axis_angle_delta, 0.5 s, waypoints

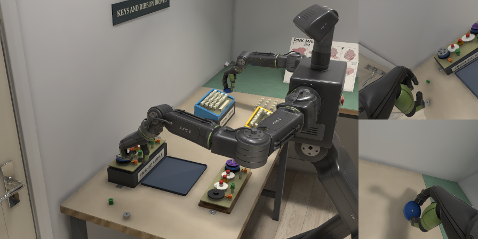R 542 -640 899, 1 0 -100, 79 -61 1, 36, tips 15 21 124, 24 71 125, 6 73 125, -10 43 57, -22 42 51. L 516 466 1003, 1 -1 -100, -100 -2 0, 8, tips 17 -30 107, 18 -64 108, 6 -43 74, -10 -40 66, -21 -39 60. Base. Camera -91 1473 1687, 37 -83 -41, -91 -41 0

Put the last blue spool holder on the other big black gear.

right position: 3.6 9.4 7.2; rotation: 0.06 0.01 1.00 4.4; gripper: 2.1; thumb: 0.2 1.8 -0.4; index: -0.1 -0.8 -0.2; middle: -0.1 -0.9 -0.3; ring: 0.0 0.0 -0.1; little: 0.0 0.0 0.0
left position: 0.0 0.0 0.0; rotation: -0.99 -0.09 -0.08 0.1; gripper: 0.9; thumb: 0.0 0.1 0.0; index: -0.1 0.0 0.0; middle: 0.0 0.0 0.0; ring: 0.0 0.0 -0.1; little: 0.0 0.0 0.0
base: 0.0 0.0 0.0
